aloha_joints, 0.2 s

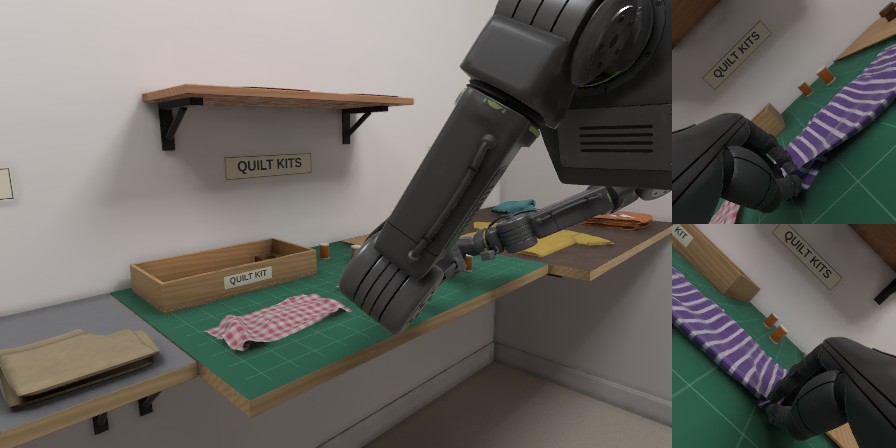R joints 20 55 -63 106 -33 -40 96, 502 -228 18, 48 5 -88, 87 10 48, 0, tips 14 32 103, 18 44 106, 3 41 106, -11 42 103, -24 45 92. L joints 27 17 -73 94 -33 -63 81, 501 -22 19, 48 -5 -88, -87 11 -48, 0, tips 15 -35 103, 18 -48 105, 3 -41 104, -11 -42 102, -24 -44 92. Torso joints 775. Base. Camera -119 656 336, 73 -65 -19, -67 -75 -2
[0.477, 0.305, -1.279, 1.643, -0.585, -1.108, 1.417, 0.00, 0.015, -0.035, 0.103, 0.018, -0.048, 0.105, 0.003, -0.041, 0.104, -0.011, -0.042, 0.102, -0.024, -0.044, 0.092, 0.349, 0.966, -1.105, 1.844, -0.580, -0.695, 1.667, 0.00, 0.014, 0.032, 0.103, 0.018, 0.044, 0.106, 0.003, 0.041, 0.106, -0.011, 0.042, 0.103, -0.024, 0.045, 0.092, 0.775, 0.000, 0.000, 0.000]

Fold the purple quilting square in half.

[0.477, 0.305, -1.279, 1.643, -0.584, -1.108, 1.417, 0.26, 0.012, -0.021, 0.105, 0.018, -0.056, 0.105, 0.003, -0.054, 0.105, -0.011, -0.054, 0.102, -0.023, -0.060, 0.092, 0.349, 0.966, -1.106, 1.844, -0.580, -0.695, 1.667, 0.27, 0.013, 0.022, 0.105, 0.018, 0.059, 0.106, 0.003, 0.056, 0.106, -0.011, 0.056, 0.103, -0.024, 0.057, 0.092, 0.775, 0.000, 0.000, 0.000]
